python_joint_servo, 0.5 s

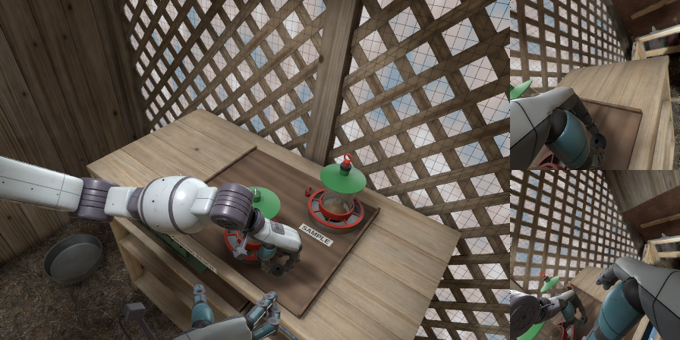R joints 60 56 -74 130 2 -47 141, 608 -36 221, 33 82 -47, 93 -37 0, 119, tips 21 -14 152, 30 130 154, 6 130 155. L joints 44 22 -34 97 18 -81 32, 753 109 68, 0 0 -100, -100 5 0, 14, tips 21 -31 153, 23 -77 155, 9 -54 85. Torso joints 554. Base. Camera 554 -372 823, 19 74 -64, 97 -24 2
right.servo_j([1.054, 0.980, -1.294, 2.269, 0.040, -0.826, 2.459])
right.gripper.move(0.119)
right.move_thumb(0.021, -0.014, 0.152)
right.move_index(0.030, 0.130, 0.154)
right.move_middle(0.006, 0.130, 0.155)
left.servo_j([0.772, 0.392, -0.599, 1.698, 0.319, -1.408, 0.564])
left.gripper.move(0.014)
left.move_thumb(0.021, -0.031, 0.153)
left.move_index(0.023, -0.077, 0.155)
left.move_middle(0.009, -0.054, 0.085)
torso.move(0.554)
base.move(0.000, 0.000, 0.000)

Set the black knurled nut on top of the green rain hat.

right.servo_j([0.997, 0.748, -1.299, 2.099, -0.107, -0.832, 2.512])
left.servo_j([0.878, 0.426, -0.534, 1.793, 0.417, -1.598, 0.537])
left.gripper.move(0.000)
left.move_thumb(0.022, -0.041, 0.151)
left.move_index(0.025, -0.068, 0.153)
left.move_middle(0.009, -0.054, 0.080)
